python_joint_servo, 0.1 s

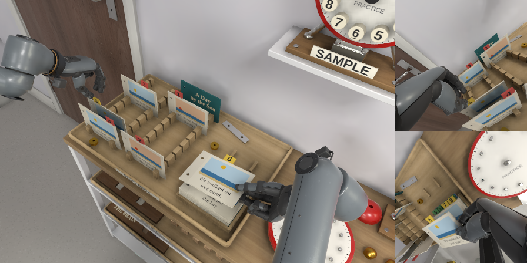R joints 39 45 -27 75 96 -92 93, 593 -185 121, -28 94 -21, 12 -19 -98, 0, tips 16 41 123, 24 55 124, 6 54 124, -14 43 56. L joints 28 90 -51 129 30 -52 79, 543 298 157, 11 2 -99, -99 -11 -11, 12, tips 16 -33 124, 25 -62 125, 6 -61 125, -13 -40 66. Torso joints 637. Base. Camera 252 -339 727, 50 43 -75, 67 -74 2
right.servo_j([0.680, 0.784, -0.470, 1.309, 1.669, -1.603, 1.623])
right.gripper.move(0.000)
right.move_thumb(0.016, 0.041, 0.123)
right.move_index(0.024, 0.055, 0.124)
right.move_middle(0.006, 0.054, 0.124)
right.move_ring(-0.014, 0.043, 0.056)
left.servo_j([0.486, 1.578, -0.887, 2.260, 0.526, -0.914, 1.373])
left.gripper.move(0.012)
left.move_thumb(0.016, -0.033, 0.124)
left.move_index(0.025, -0.062, 0.125)
left.move_middle(0.006, -0.061, 0.125)
left.move_ring(-0.013, -0.040, 0.066)
torso.move(0.637)
base.move(0.000, 0.000, 0.000)

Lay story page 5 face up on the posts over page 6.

right.servo_j([0.679, 0.781, -0.472, 1.306, 1.667, -1.600, 1.621])
right.move_thumb(0.022, 0.071, 0.107)
right.move_index(0.023, 0.038, 0.117)
right.move_middle(0.006, 0.040, 0.117)
right.move_ring(-0.013, 0.043, 0.056)
left.servo_j([0.487, 1.578, -0.887, 2.260, 0.527, -0.914, 1.372])
left.move_middle(0.006, -0.061, 0.124)
left.move_ring(-0.013, -0.040, 0.067)
